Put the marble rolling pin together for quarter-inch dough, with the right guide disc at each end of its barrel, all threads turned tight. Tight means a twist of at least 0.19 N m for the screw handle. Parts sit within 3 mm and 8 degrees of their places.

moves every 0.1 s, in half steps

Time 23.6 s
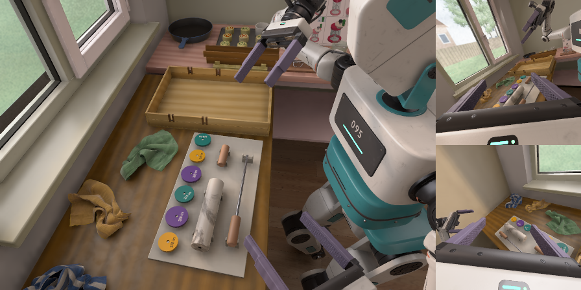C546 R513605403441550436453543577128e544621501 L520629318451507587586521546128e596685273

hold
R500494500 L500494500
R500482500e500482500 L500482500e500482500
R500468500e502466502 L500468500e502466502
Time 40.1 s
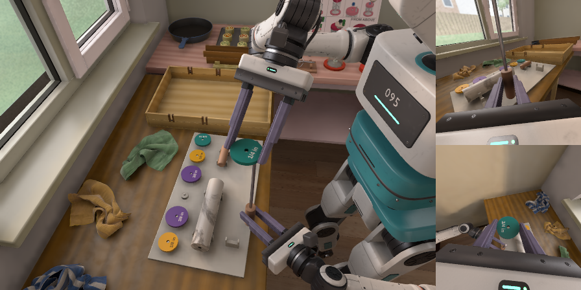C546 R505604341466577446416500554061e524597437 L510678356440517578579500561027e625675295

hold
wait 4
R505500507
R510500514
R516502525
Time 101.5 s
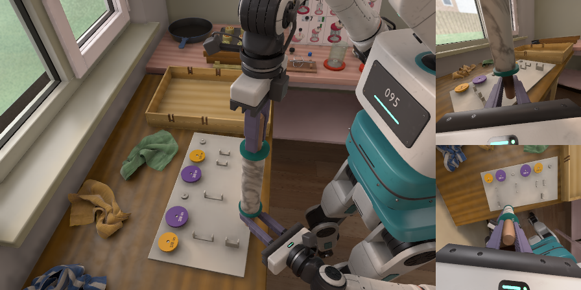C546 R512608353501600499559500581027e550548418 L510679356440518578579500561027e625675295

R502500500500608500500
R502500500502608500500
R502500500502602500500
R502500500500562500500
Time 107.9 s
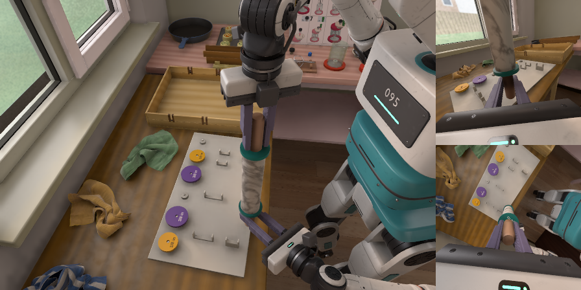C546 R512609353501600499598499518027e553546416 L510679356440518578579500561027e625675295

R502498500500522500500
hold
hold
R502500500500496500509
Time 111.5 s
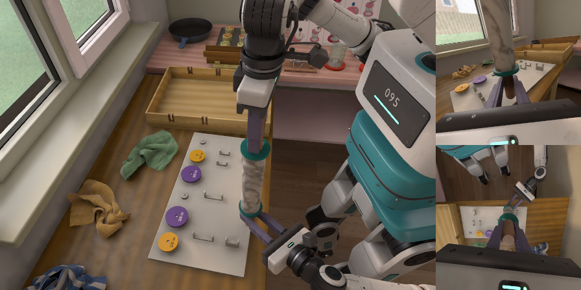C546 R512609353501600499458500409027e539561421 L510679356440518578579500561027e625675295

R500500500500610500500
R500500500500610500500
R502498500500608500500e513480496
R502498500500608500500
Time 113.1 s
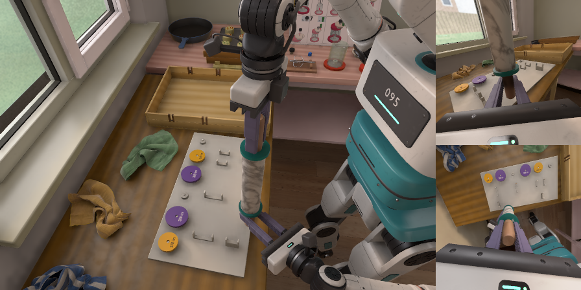C546 R512609353501600500559500580028e551547417 L510679356440518578579500561027e625675295

R502500500500602500500e509496496
R502500500500572500500
R500498500500538500490
R500498500500520500490
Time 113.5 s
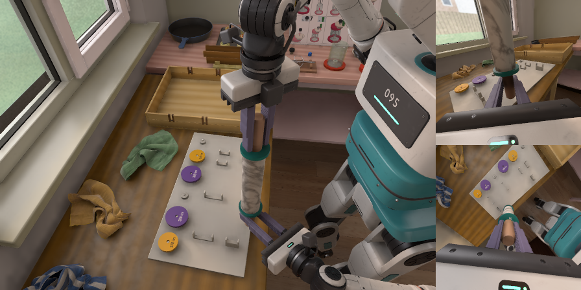C546 R512609353501600499589499545028e553547416 L510679356440518578579500561027e625675295

R502500500500512500490e493502505
R502500500500510500500
R500500502500510500500e493504505
R500498500500512500500e495504503 L500494500
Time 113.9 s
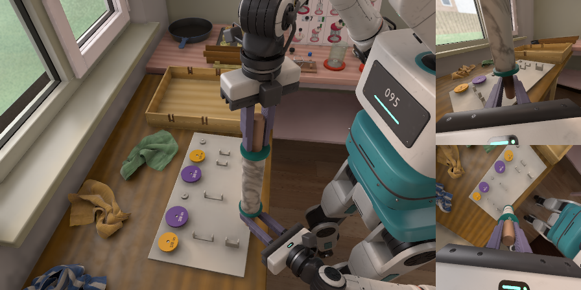C546 R512609353501600499592499539027e552547417 L510679356441518578580500560027e625675295

R502498500500512500500
hold
R502500500500504502500
hold
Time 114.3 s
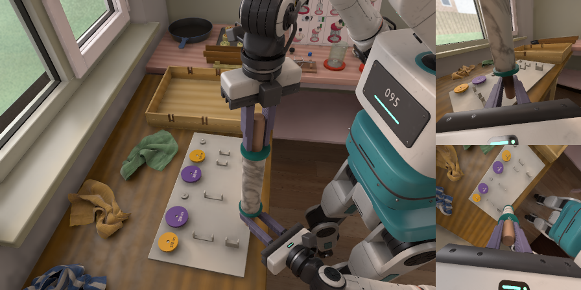C546 R512609353501600499594500535027e551547417 L510679356441518579580500560027e625675295

hold
hold
hold
L502498500500500500500
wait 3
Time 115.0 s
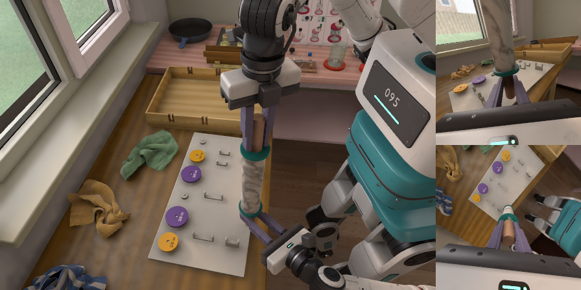C546 R512609353501600499594499535027e551547417 L510679356441518579580500560027e624675295

L500498500500498500540
L500498500500498500540
L500498500500500500540
L502496500500500500540
L502496498500498500540
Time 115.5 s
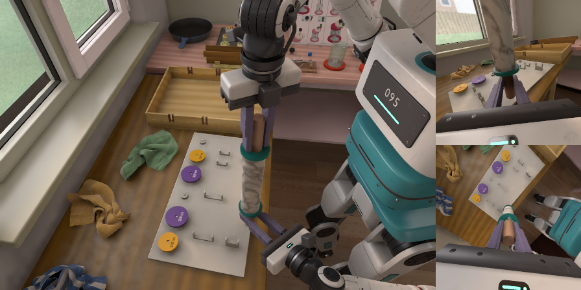C546 R512609353501600500594499535027e551547417 L510679356441518579580500560027e624675295

L502496498500498500540
L500496500500500500540
L500496500500500500540
L500496500500498500540
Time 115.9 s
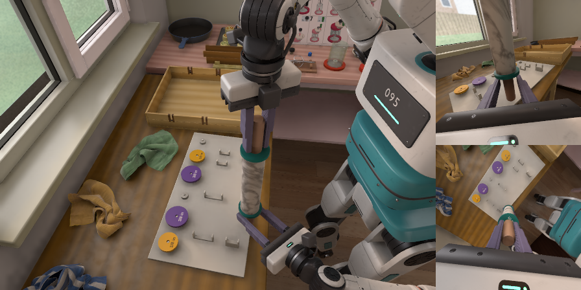C546 R512610353500600500594500534027e551547417 L510678356441517579580500560057e624675295

R502490500500500500500 L502506498498498500540
hold
R502490500
hold
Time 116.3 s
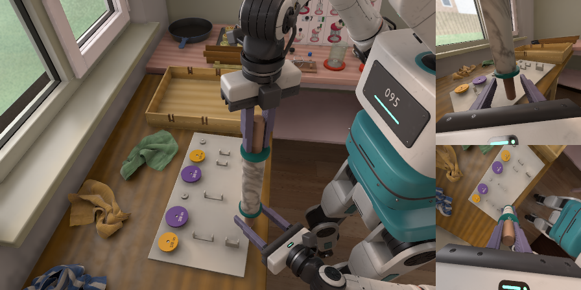C546 R512610353501600500594499534027e551547417 L510679356440518578580500561073e625675295

hold
hold
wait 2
L502492500502500500500
L502480498506500503500
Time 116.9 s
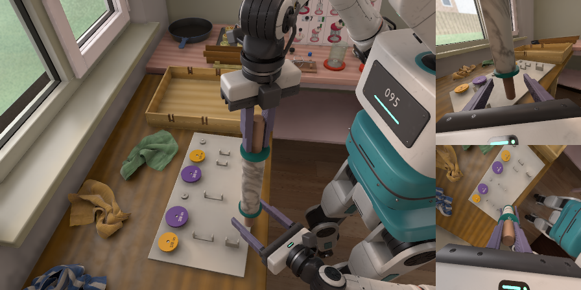C546 R512610353501600500594500534027e551547417 L510678356440517578580500561086e625675295

L503464496511502508500
L503452496514502511500
L505440497520504514500
L505428497523506517500
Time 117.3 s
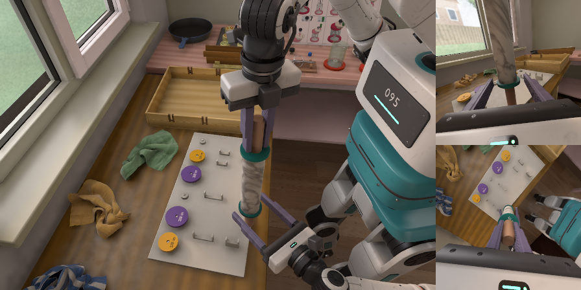C546 R512610353501600500594500534027e551547417 L511668355441504581581499559086e625675297

L503422496525506517500
L500422498529506518500
L500428502529508520500
L499434504527506519500
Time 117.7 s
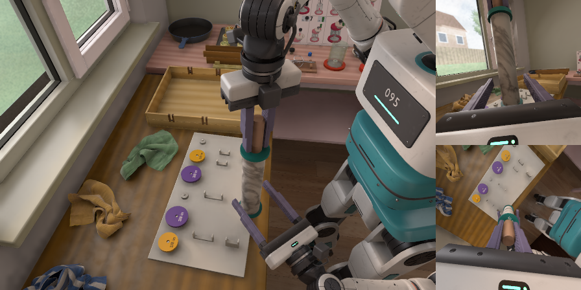C546 R512610353501600500594500534027e551547417 L511651355446479582584499555086e621677302

L501444506523506517500
L501454504520504514500
L500468502515504509500
L500480502509502506500
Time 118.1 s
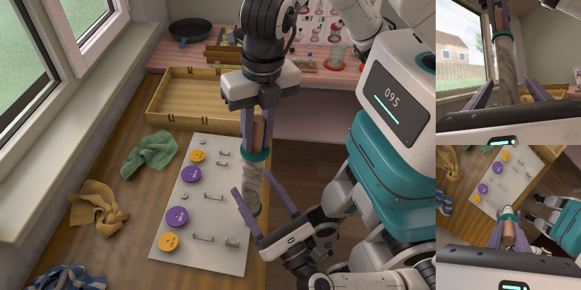C546 R512610353501600500594500534027e551547417 L511641355452462579586500551086e617678309

L502488502
hold
hold
L500500500500500500460
L500498500500500500460
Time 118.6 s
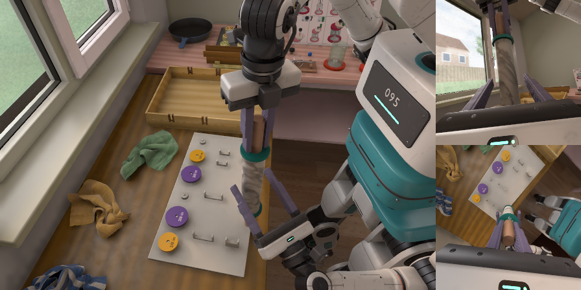C546 R512610353501600500594500534027e551547417 L510640356453460579586500551086e616678309

L502498500500500500460
hold
L502500500500500500471
hold
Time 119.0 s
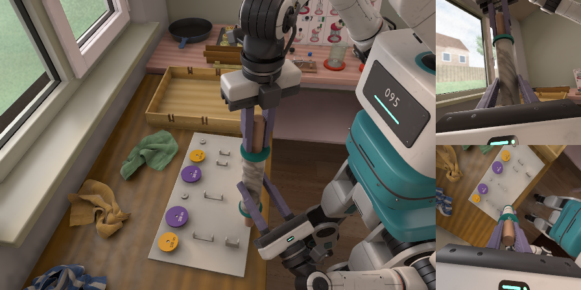C546 R512610353501600500594499534027e551547417 L511640356453460578586500551050e616678309

hold
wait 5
R502500500
hold
hold
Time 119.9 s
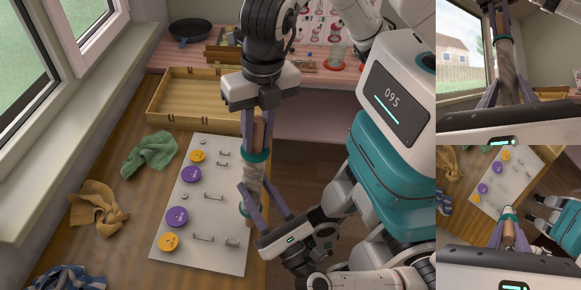C546 R512611353501600500594499534027e551547417 L511640356453460579586500551050e617679310

hold
R502494500500500500529
hold
R502496500
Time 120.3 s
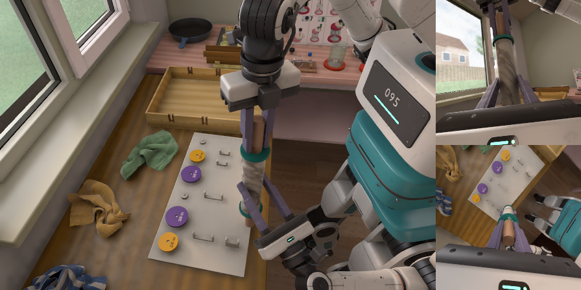C546 R512610353501600499594499534037e551547417 L511641356453460579586499551050e617678309

hold
hold
hold
R502500502
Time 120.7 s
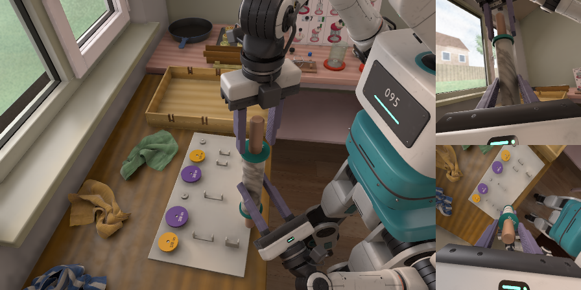C546 R512610353501600500594499534056e551547417 L511641356453461579586500551050e617678309

R498496510
R494490521500500502500
R493488535497500504500 L502492502
R496488550497500504500
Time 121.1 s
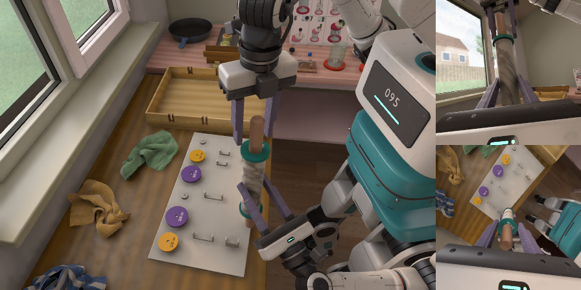C546 R511608359499600498594501534056e552545422 L511640355453460579586500551050e617678309

R503486568495500507500 L501484504498502502500
R509484579490500510500 L500476508494502501500
R520482585487500514500e533474624 L501466515487502502500
R528482589487500516500e533490637 L500458520481504503500
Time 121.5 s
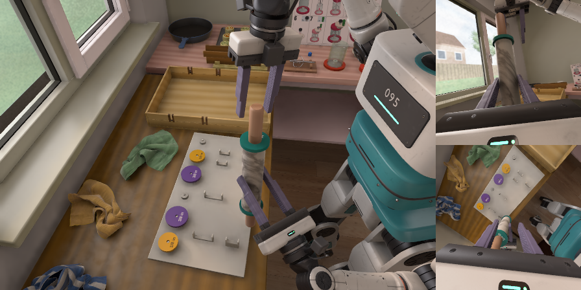C546 R513604377490599490593513534056e557539445 L511636358454468583587504550050e615678305

R534480588485500515500e532510643 L497460524475506503500
R536482586484500517500e530530642 L497472526469506502500
R535484584484500517500e532546632 L499492528469506502500
R534484580487500516500e528558617 L499504528469506504500
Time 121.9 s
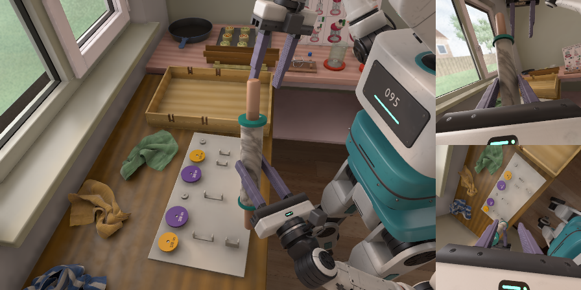C546 R520601396476594477590530531056e564545476 L510633364459489590589516543050e606673293

R527486570490500512500e529556595 L498516530469506504500
R520490557492500509500e523550570 L497518528469506502500
R515492538495500505500e512540545 L497522526467506502500
R512494523497500504500e505528527 L497524524467506502500
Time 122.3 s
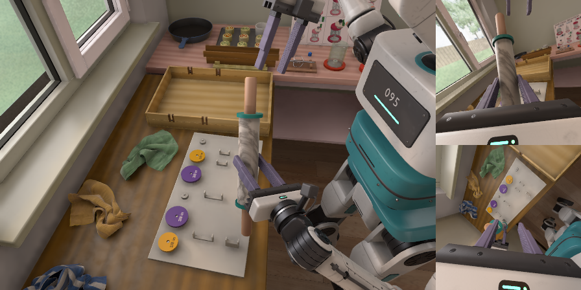C546 R524598406470591471588539529056e569556493 L509639370463514592591527532050e597667286

R506498511 L498528522469508502500
R503500505 L498532520469508502500
L498534520469506502500
L499538518469506502500
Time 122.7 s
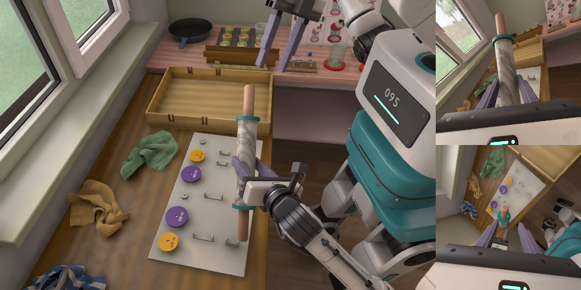C546 R525598407469591471588539529056e569558495 L508648375468538587592534519050e587661284

L499538516469506502500
L499538516467506502500
L499538516467506502500
L499540514467506502500
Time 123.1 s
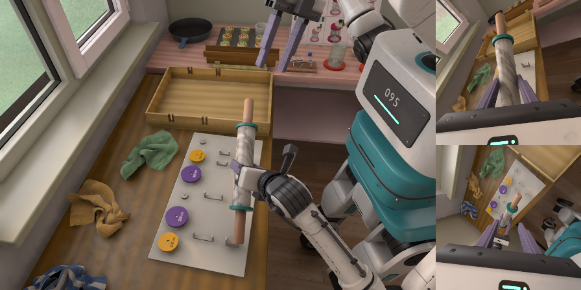C546 R525598407469591471588539529056e569558495 L508658379471560575593538505050e577656285

L500544510469508502500
L498548508469508502500
L499558504467506502500
L500564500469506502500
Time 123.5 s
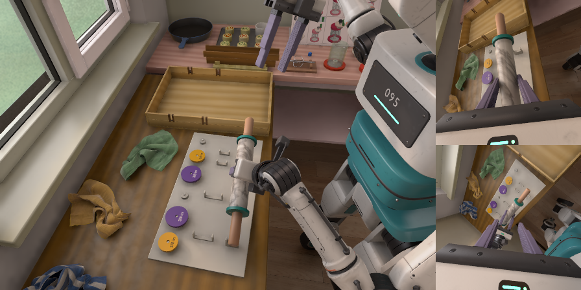C546 R525598407469591471588539529056e569558495 L507672381475577558592538490050e570653290

L503566496473506501500
L502562492480504500500
L501552494485502501500
L503540496491500502500
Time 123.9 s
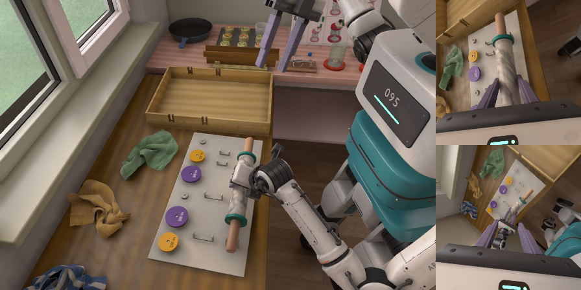C546 R525598407469591471588538529056e569558495 L507686380476585547592536482050e569653293

L502526498496500501500
L502518498
L500510498
L502506498
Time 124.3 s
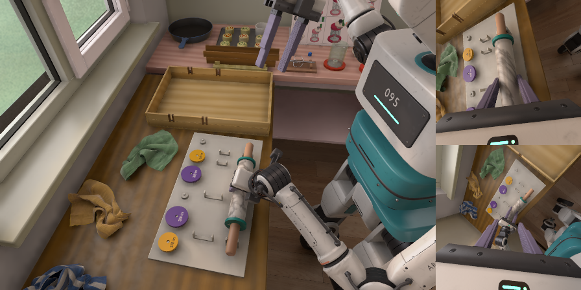C546 R525598407469591471588539529056e569558495 L507691380476585546592536482050e570655294

L502500498
L502502498
hold
hold
L500494498500500500500
hold
hold
hold
L502494498
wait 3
L500500500500500500516
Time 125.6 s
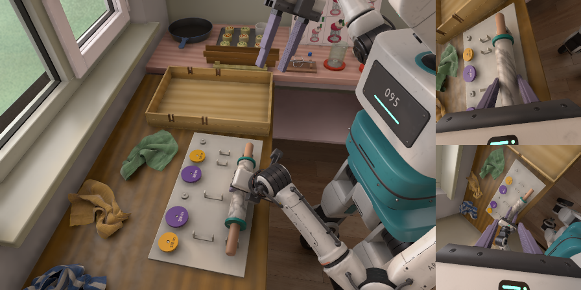C546 R525598407469591471588539529056e569558495 L507691380476585546591536482050e570655294

hold
hold
hold
hold
hold
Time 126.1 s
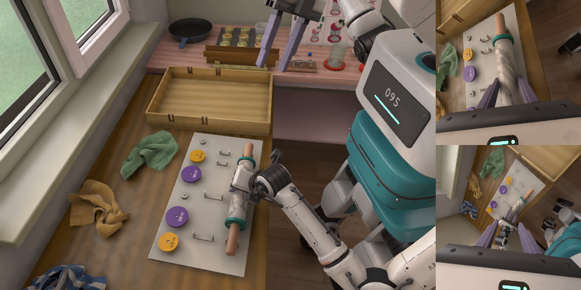C546 R525598407469591471588539529056e569558495 L507691380476585546591536482054e570655294

hold
hold
hold
L503498496
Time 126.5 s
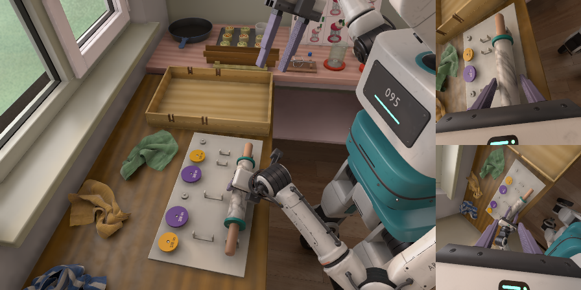C546 R525598407469591471588539529056e569558495 L507691380476585546591536482066e570655294

L505494495
L506484491
L507470487
L507456483
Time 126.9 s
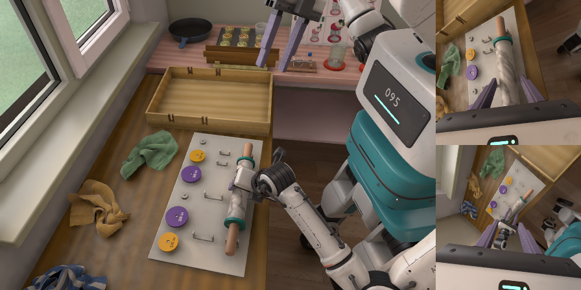C546 R525598407469591471588539529056e569558495 L509686378476585546591536482066e570654292

L512448482
L512444478
L513442476
L510448478
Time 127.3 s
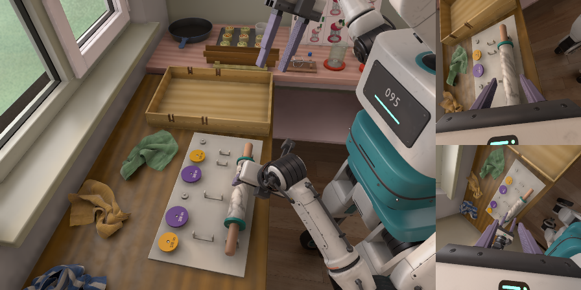C546 R525598407469591471588539529056e569558495 L511673373475585546591536482066e569651289

L509460483
L506472489
L503482493
L501490496
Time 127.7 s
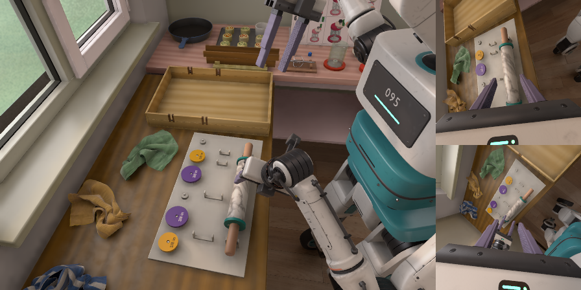C546 R525598407469591471588539529056e569558495 L513668370476585546591536482066e568648287

hold
hold
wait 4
L498500502
hold
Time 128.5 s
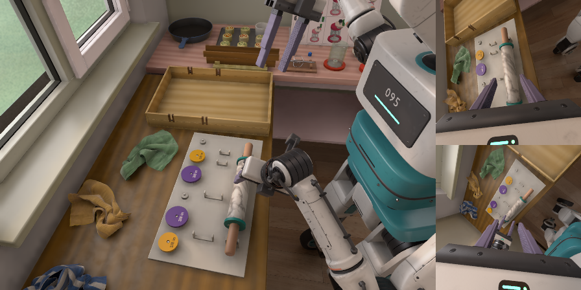C546 R525598407469591471588539529056e569558495 L512668370476585546591536482066e567648287

L500500500
hold
hold
hold
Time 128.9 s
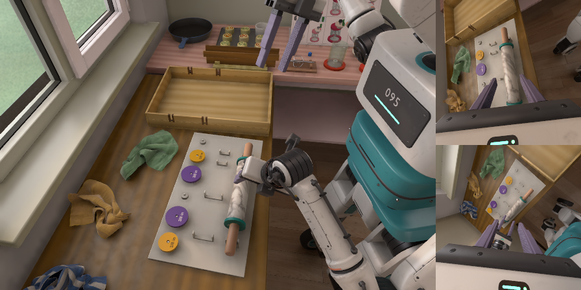C546 R525598407469591471588539529056e569558495 L512668370476585546591536482066e567648287

hold
hold
hold
hold
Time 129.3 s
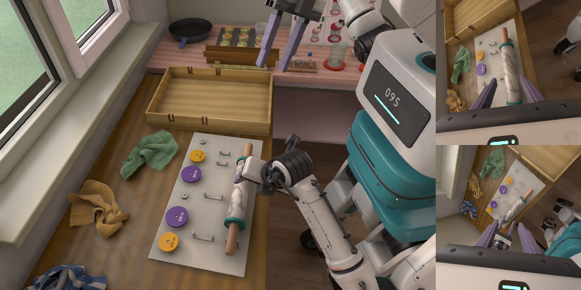C546 R525598407469591471588539529056e569558495 L512668370476585546591536482066e567648287

done
